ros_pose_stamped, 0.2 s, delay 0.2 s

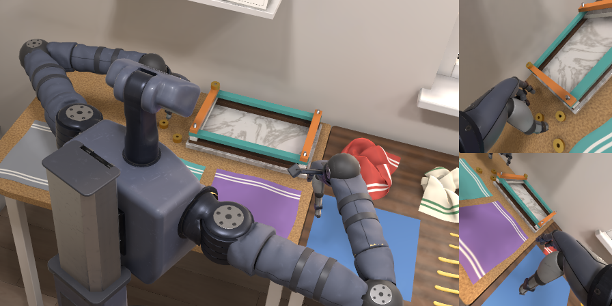R 405 -245 932, 0 0 -100, 74 67 0, 96, tips 15 -12 123, 21 106 124, 4 106 125, -13 107 122, -28 104 102. L 457 262 885, 0 0 -100, -99 -12 0, 48, tips 15 -5 125, 15 -92 126, 6 -44 75, -10 -40 66, -22 -39 60. Base. Camera -675 -733 2144, 59 42 -69, 63 -77 8
right_pose: {position: {x: 0.4054, y: -0.2447, z: 0.9319}, orientation: {x: -0.408, y: -0.913, z: 0.000, w: 0.000}}
right_gripper: {position: 0.0960}
right_thumb: {thumb_x: 0.0150, thumb_y: -0.0120, thumb_z: 0.1231}
right_index: {index_x: 0.0211, index_y: 0.1056, index_z: 0.1242}
right_middle: {middle_x: 0.0040, middle_y: 0.1063, middle_z: 0.1253}
right_ring: {ring_x: -0.0125, ring_y: 0.1067, ring_z: 0.1216}
right_little: {little_x: -0.0281, little_y: 0.1044, little_z: 0.1022}
left_pose: {position: {x: 0.4567, y: 0.2620, z: 0.8854}, orientation: {x: 0.749, y: -0.663, z: -0.001, w: 0.001}}
left_gripper: {position: 0.0482}
left_thumb: {thumb_x: 0.0150, thumb_y: -0.0047, thumb_z: 0.1247}
left_index: {index_x: 0.0149, index_y: -0.0921, index_z: 0.1256}
left_middle: {middle_x: 0.0060, middle_y: -0.0438, middle_z: 0.0747}
left_ring: {ring_x: -0.0102, ring_y: -0.0404, ring_z: 0.0657}
left_little: {little_x: -0.0217, little_y: -0.0387, little_z: 0.0596}
base: {forward: 0.0000, left: 0.0000, turn_left: 0.000}

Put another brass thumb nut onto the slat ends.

left_pose: {position: {x: 0.4446, y: 0.2513, z: 0.8646}, orientation: {x: 0.733, y: -0.681, z: 0.002, w: -0.002}}
left_gripper: {position: 0.0250}
left_thumb: {thumb_x: 0.0149, thumb_y: -0.0203, thumb_z: 0.1243}
left_index: {index_x: 0.0147, index_y: -0.0737, index_z: 0.1252}
left_middle: {middle_x: 0.0061, middle_y: -0.0439, middle_z: 0.0747}
left_little: {little_x: -0.0214, little_y: -0.0386, little_z: 0.0596}
